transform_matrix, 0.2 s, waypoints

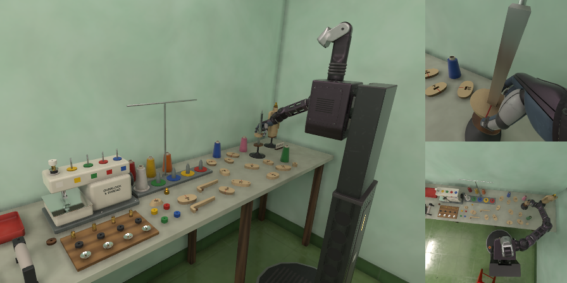R 573 -350 153, 4 47 -88, 100 -7 1, 34, tips 13 6 105, 13 68 105, 5 38 53, -8 36 47, -18 35 43. Base. Camera -301 1140 625, 62 -72 -30, -75 -66 5
matrix: 0.053 0.998 0.042 0.573 0.879 -0.067 0.472 -0.350 0.474 0.012 -0.880 0.153; gripper: 0.034; thumb: 0.013 0.006 0.105; index: 0.013 0.068 0.105; middle: 0.005 0.038 0.053; ring: -0.008 0.036 0.047; little: -0.018 0.035 0.043
base: 0.000 0.000 0.000

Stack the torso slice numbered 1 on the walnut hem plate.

matrix: 0.054 0.998 0.045 0.573 0.880 -0.069 0.470 -0.350 0.472 0.014 -0.881 0.097; gripper: 0.020; thumb: 0.015 0.023 0.103; index: 0.014 0.054 0.103; middle: 0.005 0.038 0.052; ring: -0.008 0.037 0.047; little: -0.017 0.034 0.043
base: 0.000 -0.001 0.000
